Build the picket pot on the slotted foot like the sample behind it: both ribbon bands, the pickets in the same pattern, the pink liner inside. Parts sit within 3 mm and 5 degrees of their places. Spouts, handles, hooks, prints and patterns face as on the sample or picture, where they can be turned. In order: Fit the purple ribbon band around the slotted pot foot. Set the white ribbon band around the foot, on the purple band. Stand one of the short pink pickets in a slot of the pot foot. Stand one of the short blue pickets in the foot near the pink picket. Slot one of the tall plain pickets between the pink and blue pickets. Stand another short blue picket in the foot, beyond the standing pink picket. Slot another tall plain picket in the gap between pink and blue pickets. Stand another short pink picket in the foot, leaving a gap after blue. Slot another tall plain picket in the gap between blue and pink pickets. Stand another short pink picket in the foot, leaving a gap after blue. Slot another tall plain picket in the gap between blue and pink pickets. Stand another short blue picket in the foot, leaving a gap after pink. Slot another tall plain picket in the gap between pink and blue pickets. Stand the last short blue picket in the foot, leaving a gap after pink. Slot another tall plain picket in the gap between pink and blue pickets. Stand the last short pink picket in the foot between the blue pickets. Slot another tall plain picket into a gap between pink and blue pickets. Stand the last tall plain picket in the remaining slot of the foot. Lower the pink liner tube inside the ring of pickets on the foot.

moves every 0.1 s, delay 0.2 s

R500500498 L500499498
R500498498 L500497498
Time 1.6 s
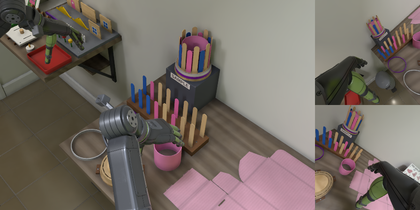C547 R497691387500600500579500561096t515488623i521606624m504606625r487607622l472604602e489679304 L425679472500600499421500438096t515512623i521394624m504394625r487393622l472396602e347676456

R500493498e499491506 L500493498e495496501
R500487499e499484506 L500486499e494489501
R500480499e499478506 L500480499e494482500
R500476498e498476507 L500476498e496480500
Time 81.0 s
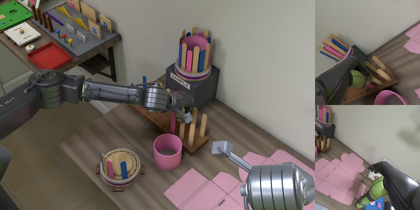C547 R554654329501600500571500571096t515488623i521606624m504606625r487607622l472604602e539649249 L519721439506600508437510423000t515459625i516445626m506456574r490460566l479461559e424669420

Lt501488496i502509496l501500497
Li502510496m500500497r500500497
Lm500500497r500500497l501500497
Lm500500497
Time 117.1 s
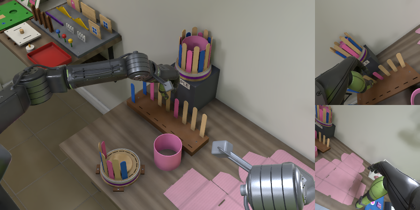C547 R554654329500600500571500571096t515488623i521606624m504606625r487607622l472604602e539649249 L513713461506600507434509426008t515470624i515436626m506457574r490460566l479461560e418671423

L501518503501498500500
L499510501
L499503500
hold
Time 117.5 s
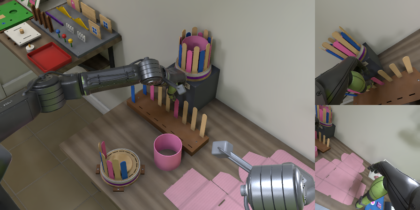C547 R554654329500600500571500571096t515488623i521606624m504606625r487607622l472604602e539649249 L515720464505599508437510423008t515470624i515436626m506457574r490460566l479461560e423673420

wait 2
L499506499t500496500i501506500
L498512499
L499515499t500496500i501506500
L499513500t499496500i500506500
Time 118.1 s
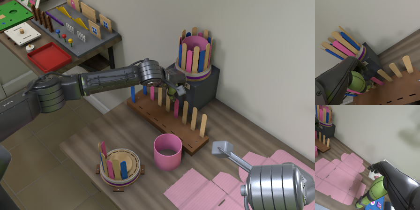C547 R554654329500600500571500571096t515488623i521606624m504606625r487607622l472604602e539649249 L515721464506599509437510423005t515468624i516439626m506457574r490460566l479461560e423674420

L499508500t499496500i500506500
L499503500t500496500i501506499
Lt500496500
Lt500496500
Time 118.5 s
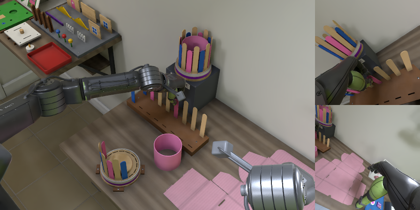C547 R554654329500600500571500571096t515488623i521606624m504606625r487607622l472604602e539649249 L515726464506599509437510423000t515463624i516446626m506457574r490460566l479461560e423676419

Lt500497499i500504499
Lt501493497i501509497m500500497r500500498l500500498
Lt501492497i501512496r500500497
Lm500500497l501500497
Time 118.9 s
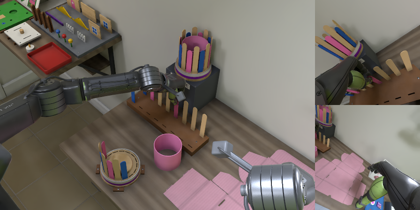C547 R554654329500600500571500571096t515488623i521606624m504606625r487607622l472604602e539649249 L515726464506599509437510423000t515461625i517448626m506457574r490460566l479461559e423676419

Lt502490497m500500497r500500497
Lm500500497r500500497l501500498
L499499500m500500497l500500498
L499492500m500500497r500500497l500500498
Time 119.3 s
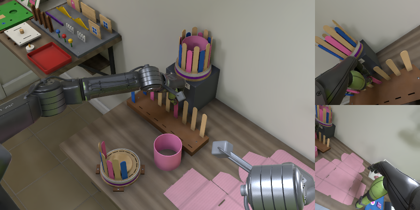C547 R554654329500600500571500571096t515488623i521606624m504606625r487607622l472604602e539649249 L515726464506599509437510423000t515462624i517450625m506456570r491460562l480461556e423676419

L498484498500501499500
L492480491500506499500m500500497r500500497l500500498
L485482482500512500500
L474489468500520500500e458499518
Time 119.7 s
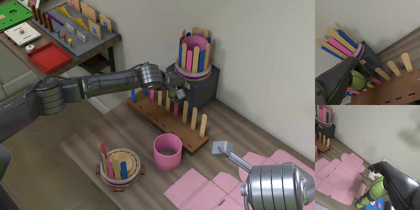C547 R555654329500600500571500571096t515488623i521606624m504606625r487607622l472604602e539649249 L515721463507599509436511424000t515462624i517449625m506456566r491460559l479460554e420674421

L466495456500527500500m500499498r499499499l500499499
L461499451499531501500
L460499449499533501500
L460499448499533500500m500499499r500499499l500499499
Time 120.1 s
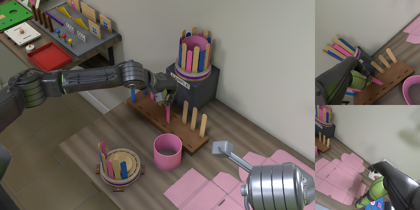C547 R554654329500600500571500571096t515488623i521606624m504606625r487607622l472604602e539649249 L506716451509599508418511443000t515462624i517449625m506456564r490460558l479460553e405674426

L460499448499533500500e457494504
L461500450499532501500e464492502
L463500452499529501500r500498499e470493500
L469501459498523500500
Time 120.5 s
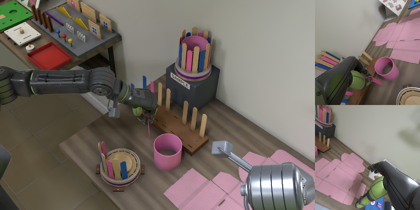C547 R554654329500600500571500571096t515488623i521606624m504606625r487607622l472604602e539649249 L488715427511599502401511493000t515462624i517449625m506455563r490459557l478459551e381673429

L477502468498517500500
L485502478499510500500
L490501487500506501500
L495501494
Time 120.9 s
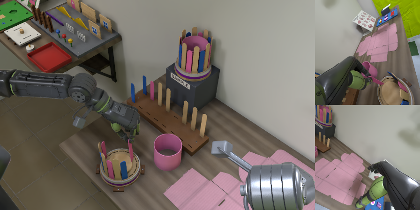C547 R554654329500600500571500571096t515488623i521606624m504606625r487607622l472604602e539649249 L477715412510599498403511521000t515462624i517449625m506455562r490457556l478459551e374672428

L498501498499501500500
hold
hold
hold
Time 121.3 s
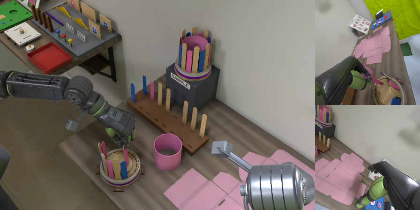C547 R554654329500600500571500571096t515488623i521606624m504606625r487607622l472604602e539649249 L474716408510599497404510526000t515462624i517449625m506455562r490457556l478459551e373672428

hold
hold
L505503497
L510505494
L511506493
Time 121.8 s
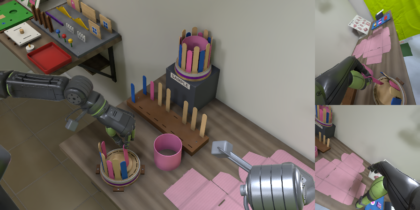C547 R554654329500600500571500571096t515488623i521606624m504606625r487607622l472604602e539649249 L475716408510599497404510526000t515462624i517449625m506455562r490457556l478459551e374672428

L509505494
L506505496
L504505498
hold
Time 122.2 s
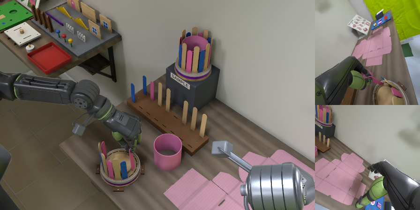C547 R554654329500600500571500571096t515488623i521606624m504606625r487607622l472604602e539649249 L480718406510599497404510526000t515462624i517449625m506455562r490457556l478459551e378674428

hold
L499501499
hold
hold
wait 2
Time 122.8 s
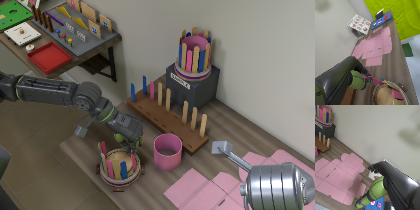C547 R554654329500600500571500571096t515488623i521606624m504606625r487607622l472604602e539649249 L480719405510599497404510526000t515462624i517449625m506455562r490457556l478459551e379675428

L500502500
L501505500
L502507501
L501505501
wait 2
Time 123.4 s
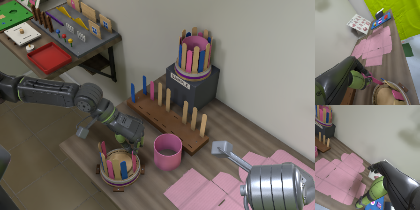C547 R554654329500600500571500571096t515488623i521606624m504606625r487607622l472604602e539649249 L481720406510599497404510526000t515461624i517449625m506455562r490457556l478459551e380676428

L500506499500500502500
L501511498501500503500
L500513499
L499513499
L499511500
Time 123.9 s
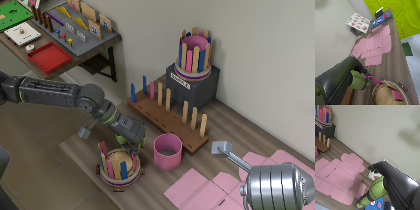C547 R554654329500600500571500571096t515488623i521606624m504606625r487607622l472604602e539649249 L481722405508600498404508526000t515461624i517449625m506455562r490457556l478459551e381677428

L499509500
hold
hold
hold
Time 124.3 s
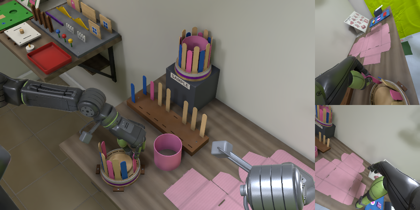C547 R554654329500600500571500571096t515488623i521606624m504606625r487607622l472604602e539649249 L481725405508600498404508526000t515461624i517449625m506455562r490457556l478459551e381678428

Lt501495498i501505498
Lt499500500i500501500
Lt500502500i500498500
Lt500504500i499496500
Lt501510500i499488500m500501503r500501502l500501501
Li499487499m500503504r500503503l500501504
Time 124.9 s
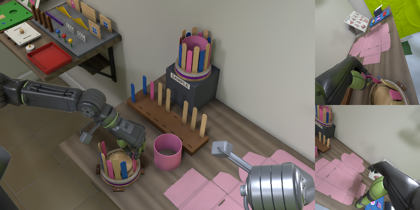C547 R554654329500600500571500571096t515488623i521606624m504606625r487607622l472604602e539649249 L481726405507600498404507526000t514463624i517448626m506455562r490457556l478459551e381678427

Lt500504500i499492500m500501508r500502506l500501503
Lm500500505r500501504l501501506
Lt500498500m500500504l501501504
L499499500m500500502r500500502l501501504
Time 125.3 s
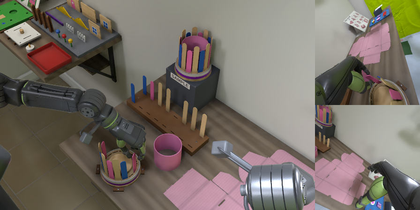C547 R554654329500600500571500571096t515488623i521606624m504606625r487607622l472604602e539649249 L481726405507600498404507526010t515471624i515436625m506457569r490460560l478460554e381678427

L499494500m500500502r500500502l500500502
L499486500m500500502r500500502
L502478505500497500500m500500502r500500502
L506473516500491500500m500500502r500500502
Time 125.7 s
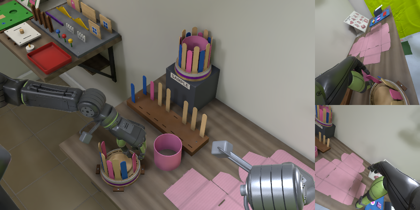C547 R554654329500600500571500571096t515488623i521606624m504606625r487607622l472604602e539649249 L481724406507600498404508526008t515470624i515436625m507457572r490460563l479461559e381677428

L512477530500484500500r500500502
L518487544500478499500e510491503
L522494553500473499500
L523496556501472499500
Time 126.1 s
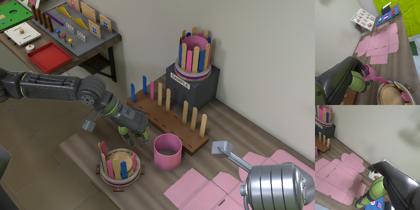C547 R554654329500600500571500571096t515488623i521606624m504606625r487607622l472604602e539649249 L485714415508600499401508510008t515469624i515436625m507457574r490460566l479461559e384673429

L523496555501472499500
L523497555501471499500
L523497555501471499500
L523496554502472499500
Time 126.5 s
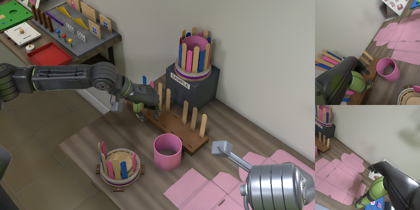C547 R554654329500600500571500571096t515488623i521606624m504606625r487607622l472604602e539649249 L495712439508600502405509469008t515469624i515436625m507457574r490460566l479461559e394672429

L522497553502473499500e540493493
L521499549502474499500e542492490
L516504539502479500500e537493489
L509512522501488500500
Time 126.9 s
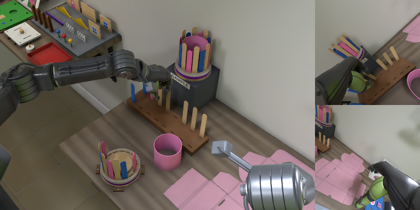C547 R554654329500600500571500571096t515488623i521606624m504606625r487607622l472604602e539649249 L504711463507600507425510434008t515469624i515436625m507457574r490460566l479461559e410670426

L503512509501495500500
L500508502
hold
hold
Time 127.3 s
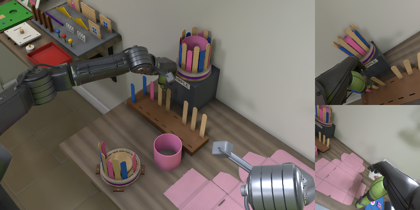C547 R554654329500600500571500571096t515488623i521606624m504606625r487607622l472604602e539649249 L508715471505599508437510423008t515469624i515436625m507457574r490460566l479461559e417670424

hold
hold
L499506500t500495500i500505500
L500512500
L500514499i501505500
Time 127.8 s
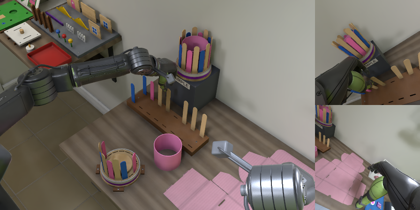C547 R554654329500600500571500571096t515488623i521606624m504606625r487607622l472604602e539649249 L508715471505599509437510423007t515469624i515437625m507457574r490460566l479461559e417670424

L499513499t500496500i501506500
L498508500t500496500
L499504500500500499500t500496500i501506500
Lt500496500i501505500
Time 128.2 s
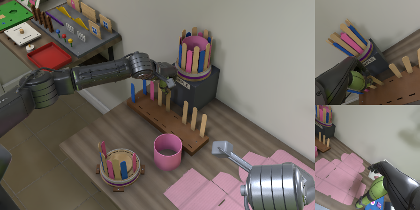C547 R554654329500600500571500571096t515488623i521606624m504606625r487607622l472604602e539649249 L508720471505599509437510423000t515464624i516443626m507457574r490460566l479461559e417673423

Lt500496500
Lt500498499i500504498
Lt501493497i501507497m500500499r500500498l500500499
Lt501489495i501510496m500500497r500500497l501500497
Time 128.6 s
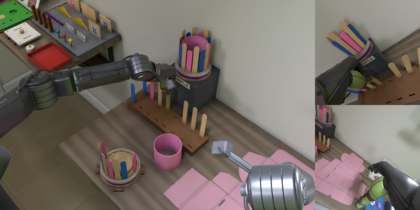C547 R554654329500600500571500571096t515488623i521606624m504606625r487607622l472604602e539649249 L508721471506599509437511423000t515461625i517448626m507457574r490460566l479461559e417673423

Lt501487495i501507497
Lt502488497m500500497r500500497
Li501505498m500500497r500500497l500500498
L499499500t502488496m500500497l500500498
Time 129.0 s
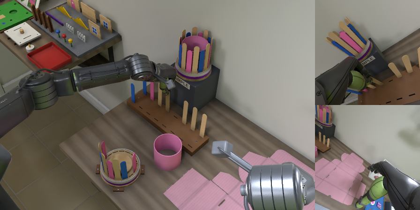C547 R554654329500600500571500571096t515488623i521606624m504606625r487607622l472604602e539649249 L508721471506599509437511423000t515463624i517451625m507457571r490460563l479461557e417673423

L499491500m500500497r500500497l500500498
L498483498500501500500m500500497l500499498
L492479489501507500500m500500497r500499497l500499498
L485482478501516499500
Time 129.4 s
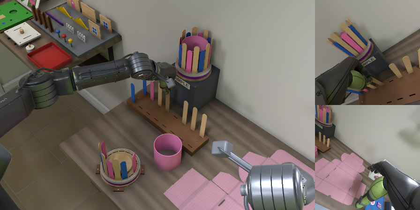C547 R554654329500600500571500571096t515488623i521606624m504606625r487607622l472604602e539649249 L508717471506599509436511424000t515462625i517451625m507457567r491460559l479460554e417671423

L474490465500527499500m500499498l500499498
L466496453500537498500m500499498r499499498e442502513
L462498446500541498500e441499509
L461499444500543498500
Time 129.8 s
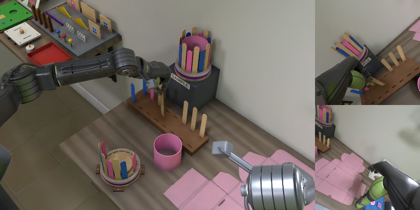C547 R554654329500600500571500571096t515488623i521606624m504606625r487607622l472604602e539649249 L499712457511599507414513451000t515462624i517451625m507456564r490459557l478459552e398672429

L463499444499543498500m500499499r500498499l500499499
L463499445498543498500
L464500445498542498500
L465500447498539498500
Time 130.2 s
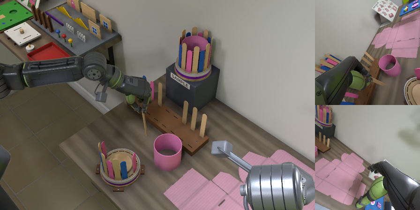C547 R554654329500600500571500571096t515488623i521606624m504606625r487607622l472604602e539649249 L486711436515599500401515503000t515462624i517451625m507455563r490457556l478458551e382671429

L470501454498532499500
L476502464498524500500
L484502475498516500500
L491501485499509500500
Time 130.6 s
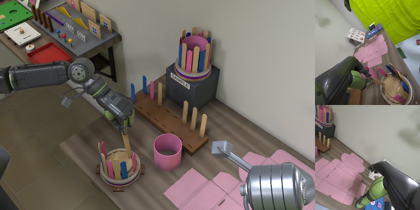C547 R554654329500600500571500571096t515488623i521606624m504606625r487607622l472604602e539649249 L471710414515598490417517553000t515462624i517451625m507455562r490457555l478458551e372673428

L496501493499504500500
hold
L499502499
hold
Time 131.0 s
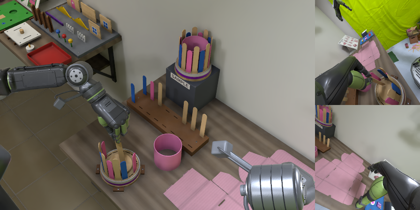C547 R554654329500600500571500571096t515488623i521606624m504606625r487607622l472604602e539649249 L469711410514598488422518560000t515462624i517451625m507455562r490457555l478458551e372674427

Lt503487496i501504498
hold
hold
L504502494
L508503489501500501500
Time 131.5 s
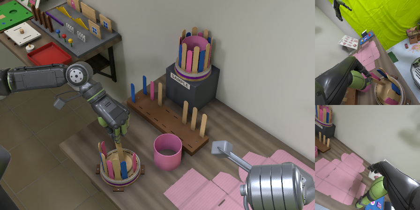C547 R554654329500600500571500571096t515488623i521606624m504606625r487607622l472604602e539649249 L469711410514598488422518560000t516462625i518450625m507455562r490457555l478458551e372674427

L510504488e511499502
L509504489
L507504491
L505504492
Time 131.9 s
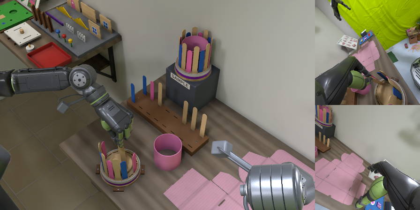C547 R554654329500600500571500571096t515488623i521606624m504606625r487607622l472604602e539649249 L473712406513599488422517560000t516462625i518450625m507455562r490457555l478458551e376674428

L504504494
L502504496501500500500
L501503498
L500501499500500500500
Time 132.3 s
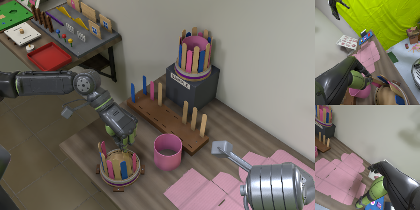C547 R554654329500600500571500571096t515488623i521606624m504606625r487607622l472604602e539649249 L475713403513599489422517560000t516462625i518450625m507455562r490457555l478458551e378675428

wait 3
L499500500
L500500500
L501503500
L502506499
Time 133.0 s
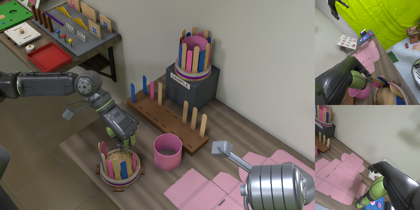C547 R554654329500600500571500571096t515488623i521606624m504606625r487607622l472604602e539649249 L475714403512599489422517560000t516462625i518450625m507455562r490457555l478458551e378675428

L501505499
L500502500
hold
hold
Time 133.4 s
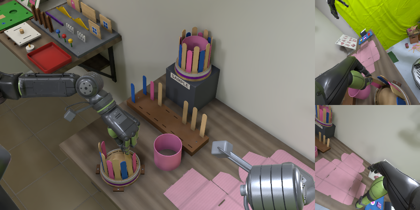C547 R554654329500600500571500571096t515488623i521606624m504606625r487607622l472604602e539649249 L476715403512599489422517560000t516462625i518450625m507455562r490457555l478458551e379676428

L503502494504500504500
L507504490508499508500
L506506491506499506500
L502508497
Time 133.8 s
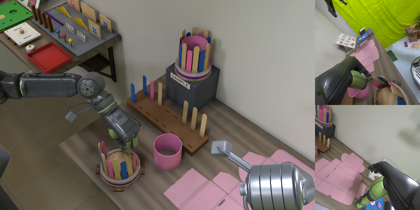C547 R554654329500600500571500571096t515488623i521606624m504606625r487607622l472604602e539649249 L478715401507600494421509561000t516462624i518450625m507455562r490457555l478458551e383675428

L499511500
L498512501
L498511500
L499508500
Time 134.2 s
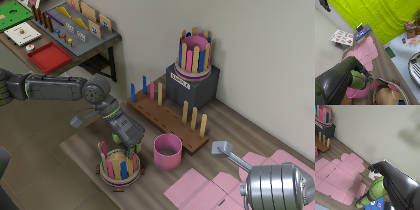C547 R554654329500600500571500571096t515488623i521606624m504606625r487607622l472604602e539649249 L478719401505600496420506560000t516462624i518450625m507455562r490457555l478458551e385676428

L499506500
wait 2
Lt501494498i500502499
Lt500501500i500499500
Lt500502500i500498501
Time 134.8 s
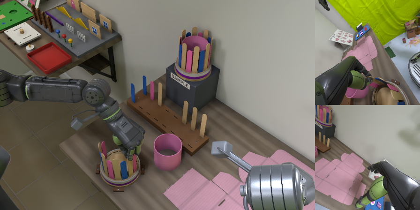C547 R554654329500600500571500571096t515488623i521606624m504606625r487607622l472604602e539649249 L478720400505600496420506560000t516462624i517450625m507455562r490457555l478458551e384676428

Lt500503500i499496502
Lt500509499i498486501m500501503r500501502l500501501
Lt500511500i498485500m500501506r500504504l501503503
Lt500506500i499490500m500500505r500501505l501503504
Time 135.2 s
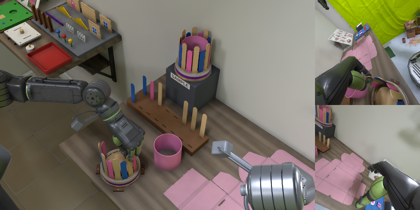C547 R554654329500600500571500571096t515488623i521606624m504606625r487607622l472604602e539649249 L478721401505600496420506560001t515467625i517446626m507455563r490457556l478458551e384677428

L499500500t500498500m500500503r500501503l501502506
Lt500496500m500502504r500500506
Li500501500m500502504l500500503
L499495499m499500505r500500504l500500502
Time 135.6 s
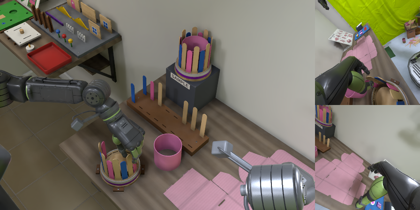C547 R554654329500600500571500571096t515488623i521606624m504606625r487607622l472604602e539649249 L478721401505600496420506560010t515471624i516436626m507456569r490459562l479461557e384677428

L499486499m500500502r500500502l500500502
L499478506501498500500m500500502
L499473518500493500500i499500500m500500501
L498479533500485499500
